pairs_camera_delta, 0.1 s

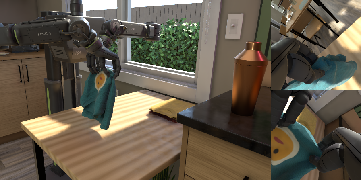R -94 -52 803, 9 98 19, 84 -18 51, 1, tips 15 38 101, 15 53 105, 4 51 105, -11 46 102, -24 46 92. L -167 -79 895, 6 98 18, 67 -17 72, 7, tips 14 -31 104, 18 -50 106, 3 -49 105, -11 -46 103, -23 -44 92. Base. Camera 421, 2 -96 -28

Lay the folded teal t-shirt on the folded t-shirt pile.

R: position x=-1 y=-1 z=+0 rotation rx=+0.0 ry=+0.1 rz=+0.0 grip=-1 thumb thumb_x=+3 thumb_y=+25 thumb_z=-16 index index_x=+2 index_y=-23 index_z=-10 middle middle_x=+0 middle_y=-11 middle_z=-5 ring ring_x=+0 ring_y=+0 ring_z=+0 little little_x=+0 little_y=+0 little_z=+0 | L: position x=-1 y=+0 z=+1 rotation rx=+0.0 ry=+0.0 rz=-0.1 grip=-7 thumb thumb_x=+1 thumb_y=-17 thumb_z=-6 index index_x=-1 index_y=+13 index_z=-5 middle middle_x=+0 middle_y=+5 middle_z=-2 ring ring_x=+1 ring_y=+3 ring_z=-1 little little_x=+0 little_y=+0 little_z=+0 | base forward=+5 left=+27 turn_left=+0.7
